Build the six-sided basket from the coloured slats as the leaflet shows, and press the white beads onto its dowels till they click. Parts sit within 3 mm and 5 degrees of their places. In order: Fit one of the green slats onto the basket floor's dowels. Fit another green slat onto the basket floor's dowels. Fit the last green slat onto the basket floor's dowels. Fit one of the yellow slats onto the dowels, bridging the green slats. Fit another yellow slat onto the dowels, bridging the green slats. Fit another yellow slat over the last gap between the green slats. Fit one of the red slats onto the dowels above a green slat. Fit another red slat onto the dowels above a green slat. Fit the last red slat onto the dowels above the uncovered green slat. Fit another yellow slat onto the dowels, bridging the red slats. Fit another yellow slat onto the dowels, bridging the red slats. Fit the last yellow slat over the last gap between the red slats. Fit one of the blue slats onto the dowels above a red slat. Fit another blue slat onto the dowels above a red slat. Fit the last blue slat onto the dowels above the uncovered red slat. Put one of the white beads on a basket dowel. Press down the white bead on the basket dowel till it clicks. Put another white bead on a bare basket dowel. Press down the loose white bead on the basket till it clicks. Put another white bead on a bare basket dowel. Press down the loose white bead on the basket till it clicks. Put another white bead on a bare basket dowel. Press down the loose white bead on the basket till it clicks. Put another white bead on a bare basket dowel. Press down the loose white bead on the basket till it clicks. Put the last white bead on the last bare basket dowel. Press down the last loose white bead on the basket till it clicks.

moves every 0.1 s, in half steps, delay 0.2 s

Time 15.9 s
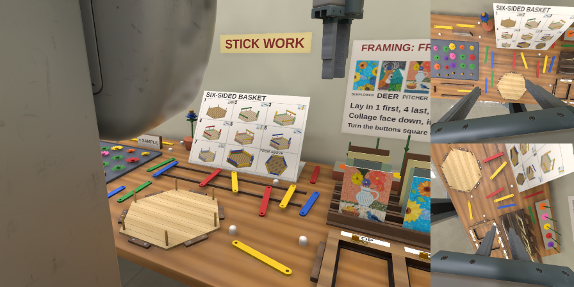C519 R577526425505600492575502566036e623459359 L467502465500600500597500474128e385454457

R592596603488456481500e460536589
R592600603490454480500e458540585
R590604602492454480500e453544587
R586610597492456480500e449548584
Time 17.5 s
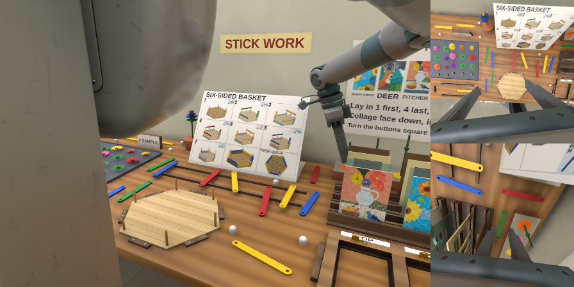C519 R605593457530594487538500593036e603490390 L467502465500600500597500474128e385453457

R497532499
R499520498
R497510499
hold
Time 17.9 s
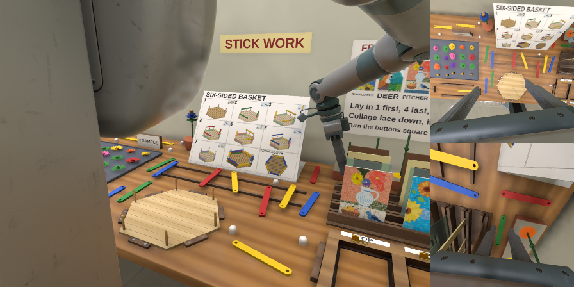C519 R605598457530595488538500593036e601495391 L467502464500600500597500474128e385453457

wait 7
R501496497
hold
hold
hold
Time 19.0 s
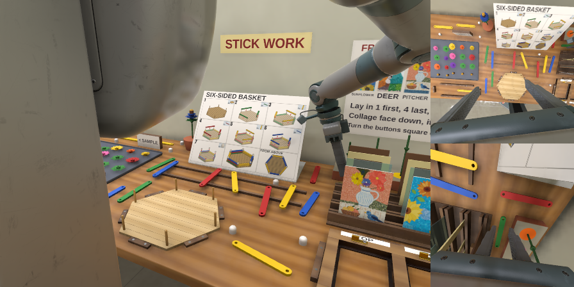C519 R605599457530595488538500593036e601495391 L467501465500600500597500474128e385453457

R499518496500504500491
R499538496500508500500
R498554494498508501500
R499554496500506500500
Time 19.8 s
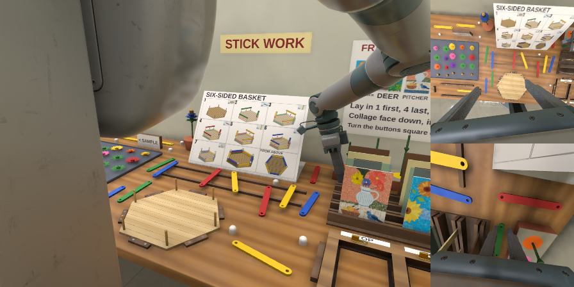C519 R605609457529595486542500591027e596502393 L467502465500600500597500474128e385453457

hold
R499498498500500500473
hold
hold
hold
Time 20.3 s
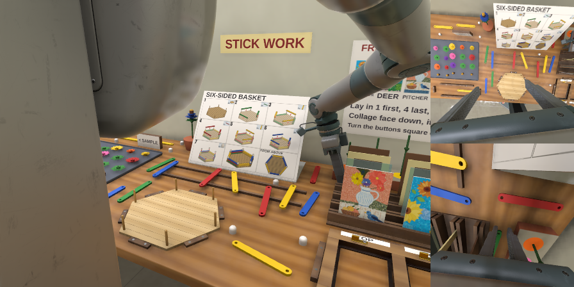C519 R605609457529595486542500591000e596502393 L467501464500600500597500474128e385453457

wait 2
R499478498500500500536
R499456498e510472503
R503422503
R507398506501502504500
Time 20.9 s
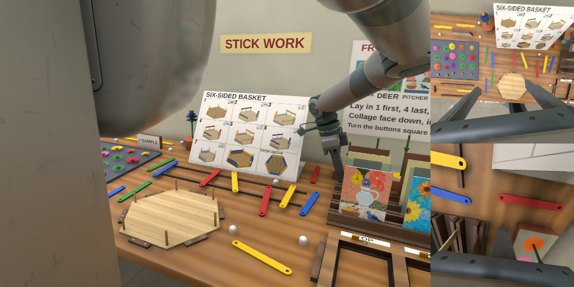C519 R605608457529595486542500591015e597501393 L467502465500600500597500474128e385453457

R521380511504506511500
R540370508510512520500
R552368497513516527500e560434440
R558368479517518532500e570436421
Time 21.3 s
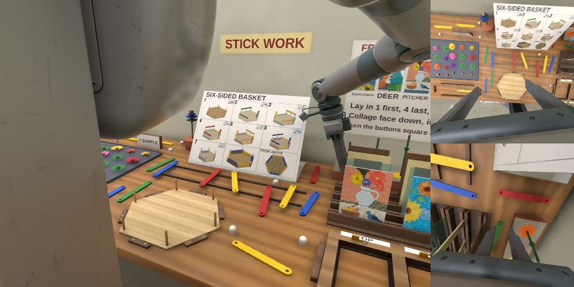C519 R607592458526596487543500590036e604491389 L467501465500600500597500474128e385453457

R554376462516516530500e569442408
R544388448515516528500e564452406
R531408447513512521500
R521428451510510515500
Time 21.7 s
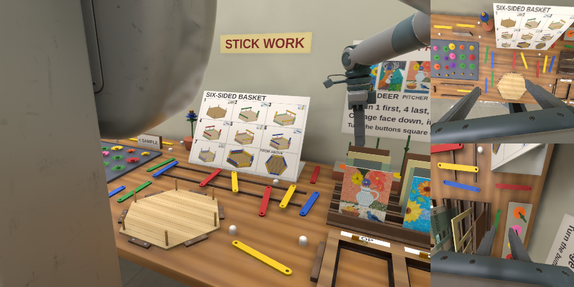C519 R617570454508600496552500585036e616480374 L467501464500600500597500474128e385454457

R513448463
R508462471502502506500
R505474481
R503480486
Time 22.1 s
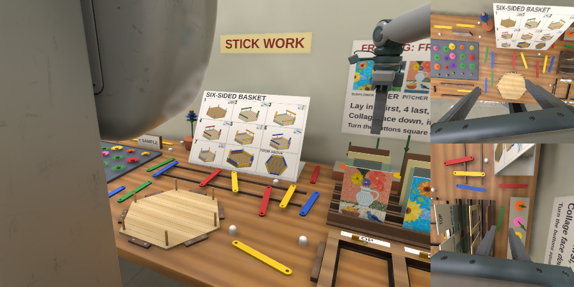C519 R621560447501600500556500583036e622476363 L467501464500600500597500474128e385454457

hold
hold
hold
hold
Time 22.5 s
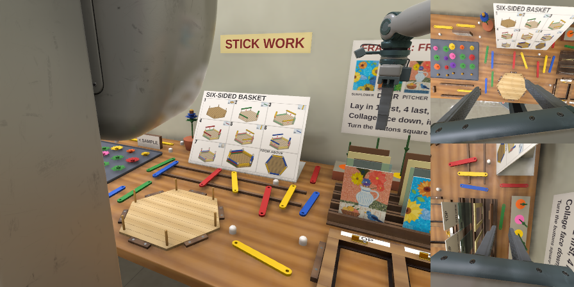C519 R621558446500600500556500583036e622476361 L467501464500600500597500474128e385454457

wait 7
R511498489499516498464
R525498482499534496500
R542498471495564493500
R551498465493590492500
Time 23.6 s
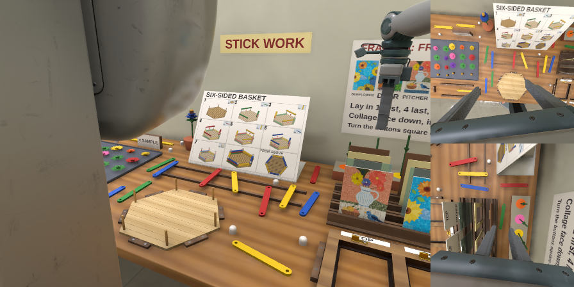C519 R623558445501600499561500579004e623476361 L467502465500600500597500474128e385454457

R556498461489610494500e498498505
R557502460487618494500e495500515
R556510461485622495500e492506523
R550520463484622498500e489514526
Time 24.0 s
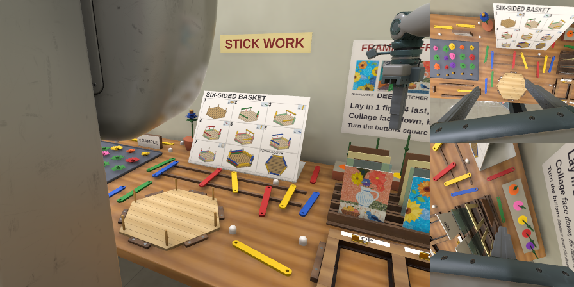C519 R632558439502600493593501535000e623475360 L467501464500600500597500474128e385454457

R537534468485614500500e486520531
R525548477487602501500
R514580486491572499500
R505612491496542500500
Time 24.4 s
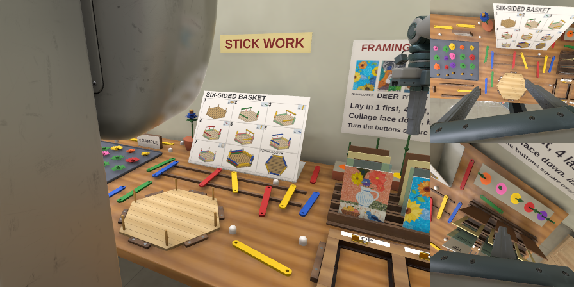C519 R639563434495599486596501472000e622478363 L467501464500600500597500474128e385454457

R499640496497518499500
R499650496
R497638497
R499616496e460568541
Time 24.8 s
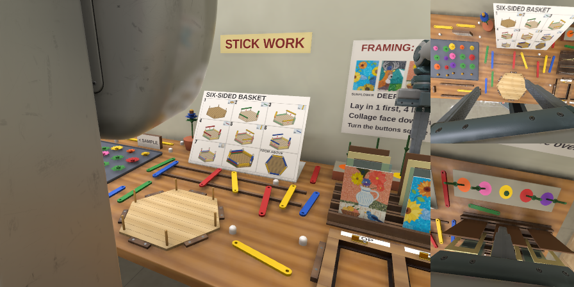C519 R640584433491598484589500454000e618489368 L467501464500600500597500474128e385454457

R497586499
R497560499
R497538499502500499500
R499522496
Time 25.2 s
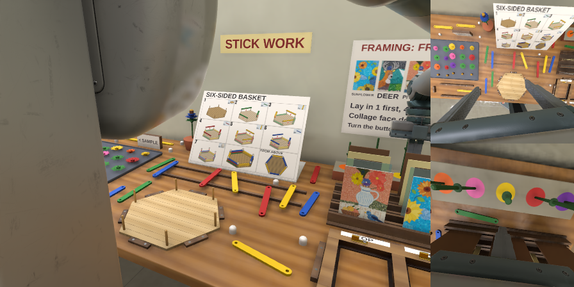C519 R640600433492598484589500454000e612498373 L467502464500600500597500474128e385454457

R497510499
hold
hold
hold
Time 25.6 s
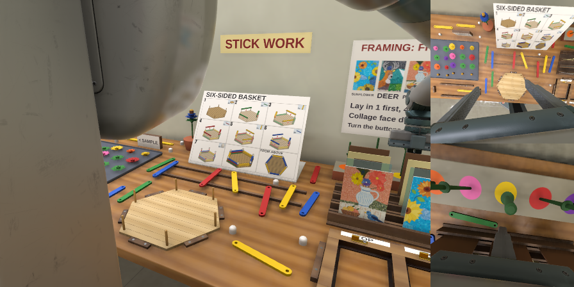C519 R640604433492598484589500454000e611501374 L467501464500600500597500474128e385454457

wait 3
R499506496
R499516496
R499524496
R499524498
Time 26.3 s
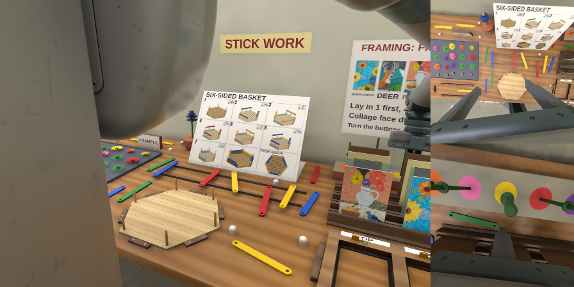C519 R640605433492598484589500454000e611502375 L467501464500600500597500474128e385454457

R497520499
R496514500
R493508498
R486502503
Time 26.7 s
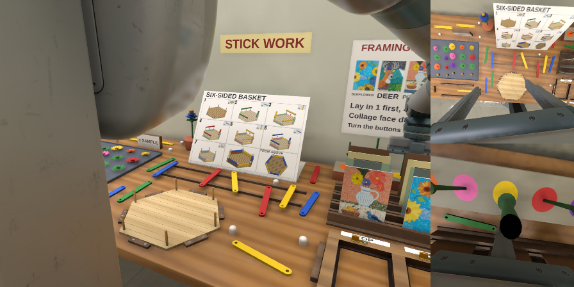C519 R641610433492598484589500454000e608505377 L467502465500600500597500474128e385454457

R474498510
R460496518
R449496522
R442496527
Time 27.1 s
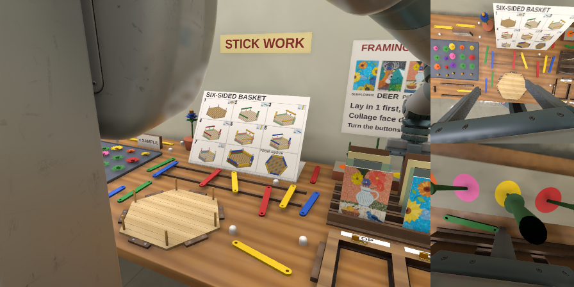C519 R638610434492598484589500454000e608505377 L467501464500600500597500474128e385454457

R441496525
R441496525e488496520
R449496522
R458496519
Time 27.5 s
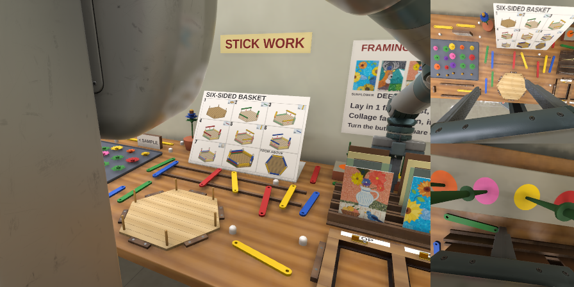C519 R628610440492598484589500454000e608504378 L467502464500600500597500474128e385454457

R468496512
R478496509
hold
hold
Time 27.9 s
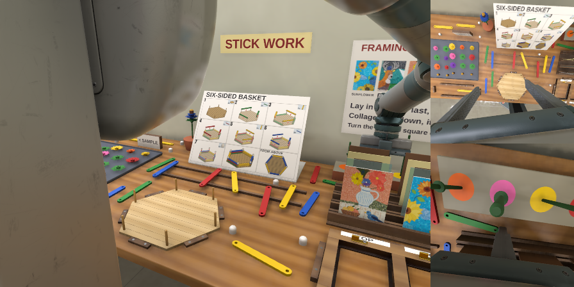C519 R623610442492598484589500454000e607504380 L467501465500600500597500474128e385454457

hold
R497498497
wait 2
R497474497500500500536
R497444499502496499500
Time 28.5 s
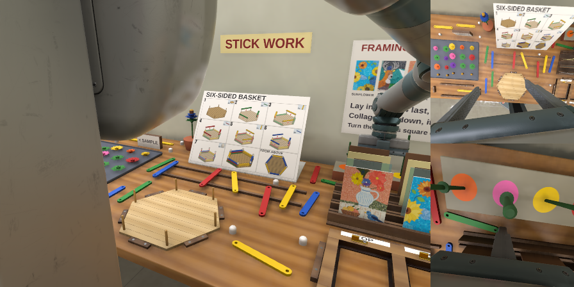C519 R623610442492598484589500454000e607504380 L467501464500600500597500474128e385454457

R499398503504480499500
R498364507506460498500e539420480
R495340521507436497500e533408487
R491332536508418499500e521408498
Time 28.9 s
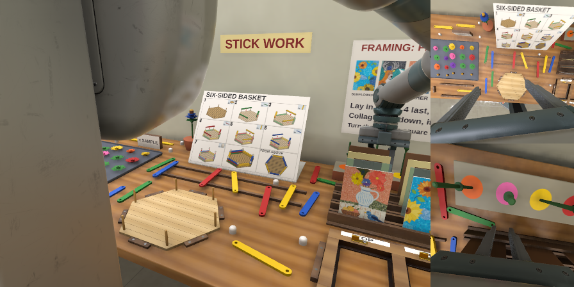C519 R623594443495599486594500466036e612496376 L467501464500600500597500474128e385454457

R479344560508410499500
R466366578509412501500
R442408583509420501500
R421454572509426501500
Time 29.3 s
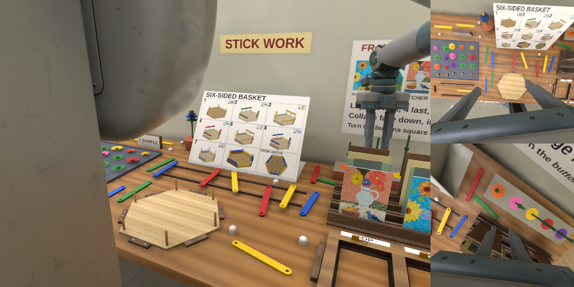C519 R619570453501600490599500514036e614482376 L467501464500600500597500474128e385454457

R402514545508424503500
R393562518508420503500e482530520
R403604499509418505500e485548512
R424624491509418507500
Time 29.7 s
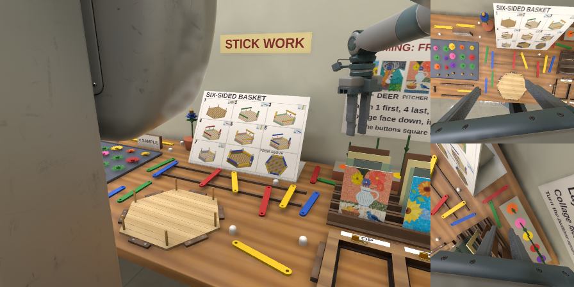C519 R607571461503600495587500549036e611482381 L467502465500600500597500474128e385454457

R451626489507434506500
R472610494505452507500
R485584495503472503500
R492560497
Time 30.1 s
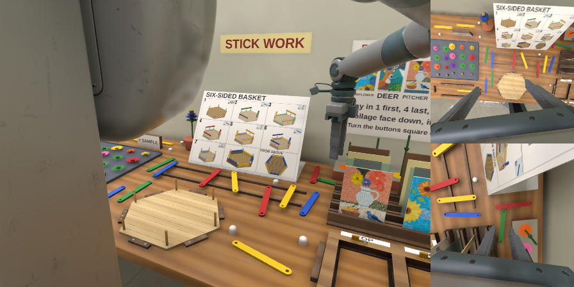C519 R597591460501600499561500579036e609491382 L467501464500600500597500474128e385454457

R497538497
R499522498
hold
R497504499500500500500
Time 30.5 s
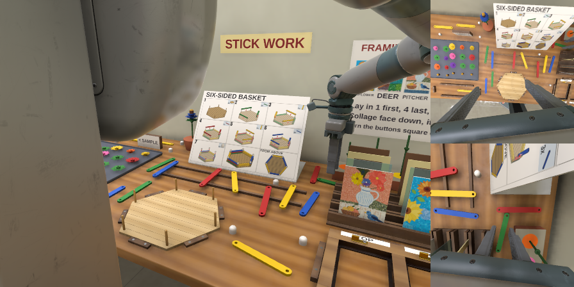C519 R596599460500600500556500583036e607496383 L467501464500600500597500474128e385454457

hold
hold
hold
hold
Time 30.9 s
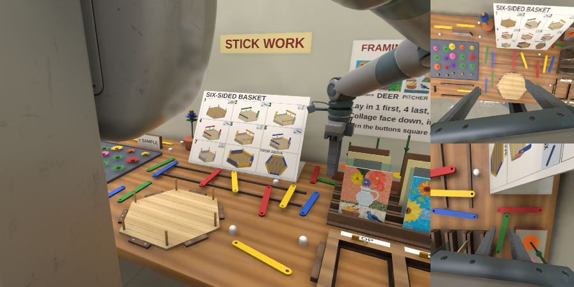C519 R596600460500600500556500583036e607497383 L467501464500600500597500474128e385454457

hold
R509508494500506500491
R517522493500514500500
R520536492500516500500
R517540493500512500500
R511538496
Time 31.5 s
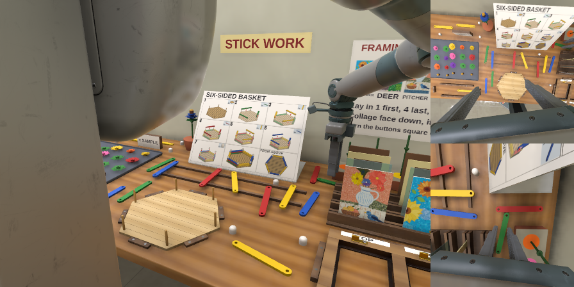C519 R598603459500600500561500580027e607499383 L467501464500600500597500474128e385454457

R505530496
R501520497e485512512
R499514496
R499508498
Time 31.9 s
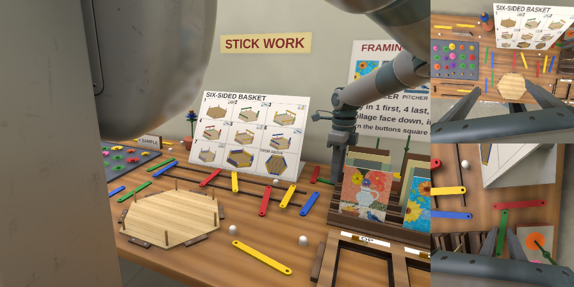C519 R600608459500600499563501578027e605502383 L467501465500600500597500474128e385454457

hold
R499502498
hold
R497498499502500499473
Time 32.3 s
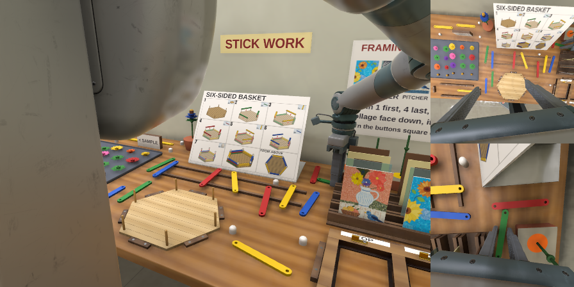C519 R600610459500600500563500578027e604502384 L467501464500600500597500474128e385454457

hold
hold
hold
hold
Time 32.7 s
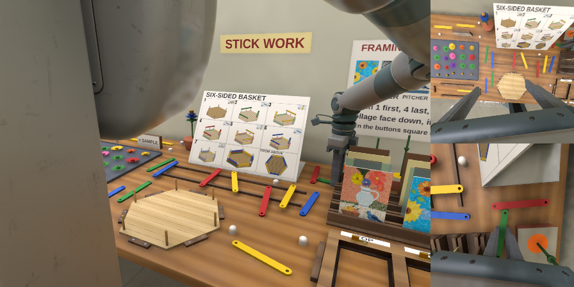C519 R600610459500600500563500578017e605502383 L467502464500600500597500474128e385454457

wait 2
R499474498
R499450498
R497420499
R496400495498500501500
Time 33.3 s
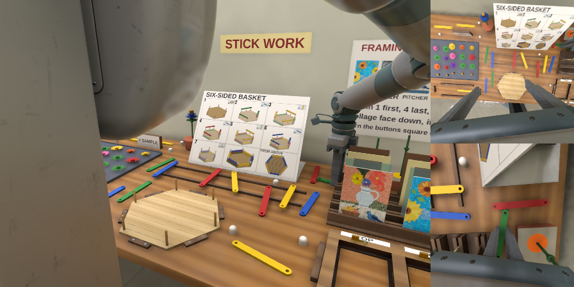C519 R600608459500600501563499578017e606501383 L467502465500600500597500474128e385454457

R490372495e526432490
R484352493e528422485
R476344492498498501500e524420490
R468350491498496501500e520426486
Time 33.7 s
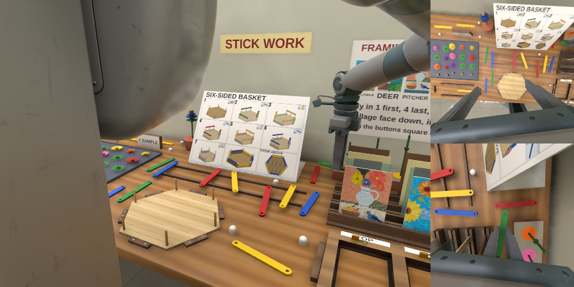C519 R599586459500600500563499578017e611490379 L467501464500600500597500474128e385454457

R456360487e513434495
R442370484500496500500e508440499
R413386476500496500500e503446503
R382402469498494501500
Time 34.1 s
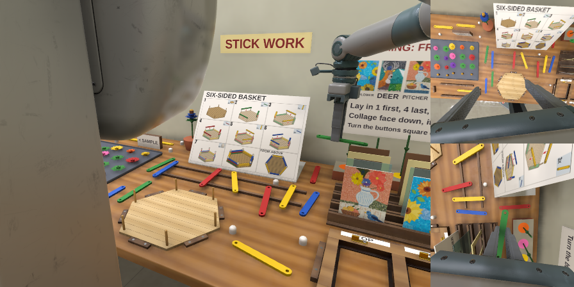C519 R593566457500600500561500579017e615479377 L467502464500600500597500474128e385454457

R354432461498494501500
R337460457498494501500
R330484451498494501500
R327496448
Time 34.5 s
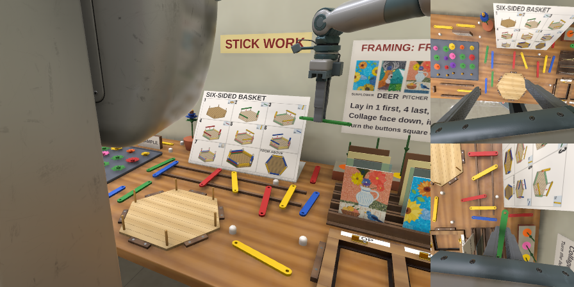C519 R569553451501600500559499581017e614472379 L467501464500600500597500474128e385454457

R326500442499494503500e452504564
R328500439499494503500e447504568
R328498434e439506574
R330500429498494501500e430512579
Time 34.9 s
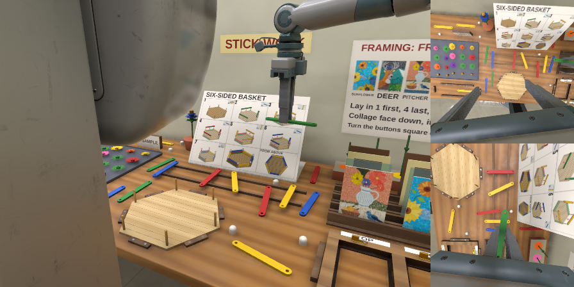C519 R541553443500600500556500583017e607472388 L467501465500600500597500474128e385453457

R333498426500494500500e419510584
R336498423500494500500e411512585
R339498417501494502500e400512585
R341498412499494503500e391512584
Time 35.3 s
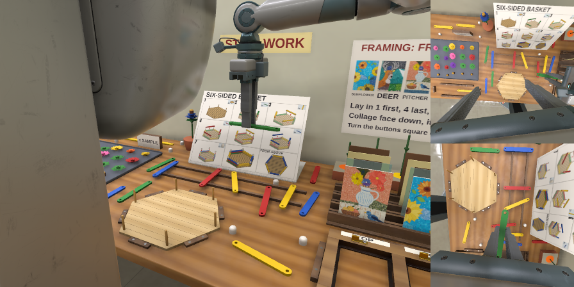C519 R518553433501600500554499584017e595474401 L467502465500600500597500474128e385454457

R343500407e378518583
R347498406498494501500
R348500403
R351504400498494501500
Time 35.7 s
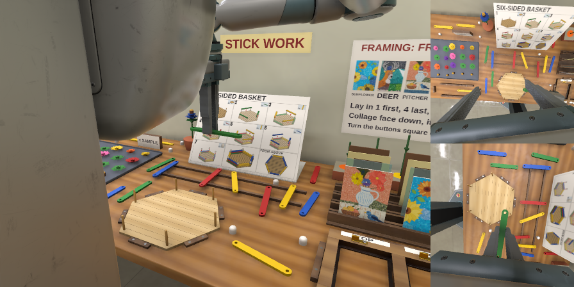C519 R492553419500600500551500586017e575476415 L467501465500600500597500474128e385454457

R358524401
R368552406501494502500
R391592418501494502500
R413622433
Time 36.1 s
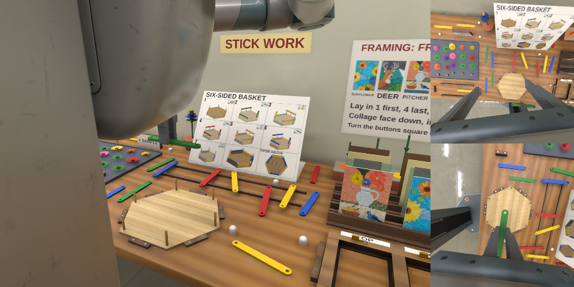C519 R466558402501600500548500588017e549482425 L467502465500600500597500474128e385454457

R442642452501496502500
R463646465
R481632479
R489612487501498502500e491570478
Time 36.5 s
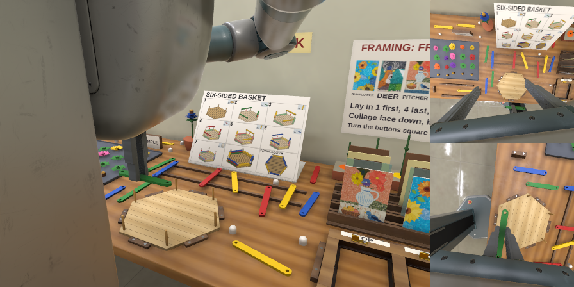C519 R456581394501600500547500588017e534499425 L467502465500600500597500474128e385454457

R495582493
R499560496
R501538497
R501524497
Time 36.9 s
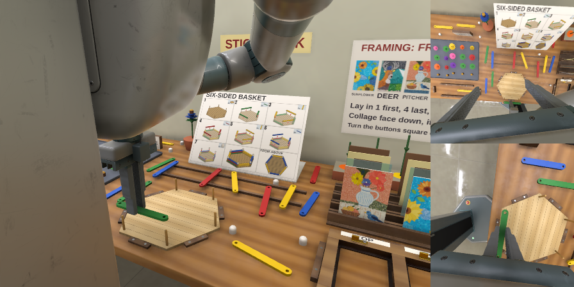C519 R455595393500600500546500589017e532509421 L467502465500600500597500474128e385453457

hold
hold
R502500499
hold
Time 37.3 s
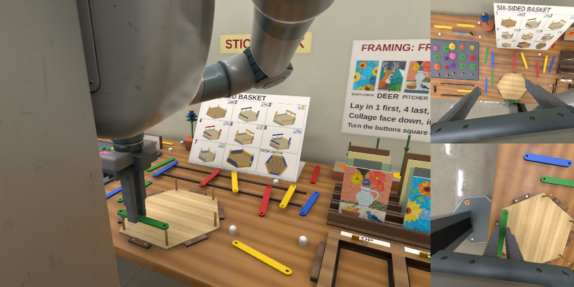C519 R455597393500600500546500589017e532511420 L467502465500600500597500474128e385454457

hold
hold
hold
R506498498
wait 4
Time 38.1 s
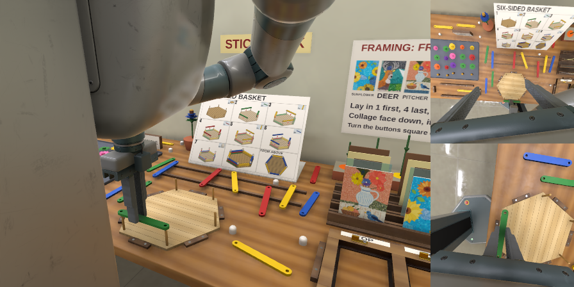C519 R455597393500600500546500589017e533511420 L467502465500600500597500474128e385454457

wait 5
R501500497
R500504500
R500506500
R500506500
R501508497
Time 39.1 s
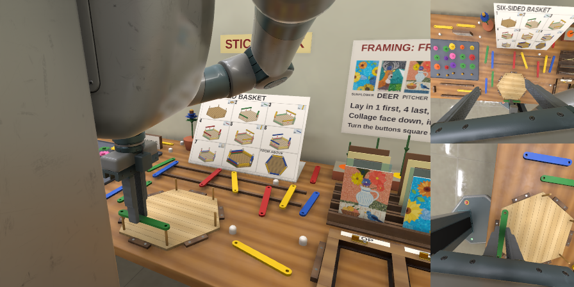C519 R455598394500600500546500589017e533511420 L467502465500600500597500474128e385454457

R501510497
R501512497
R501512497
R501514497
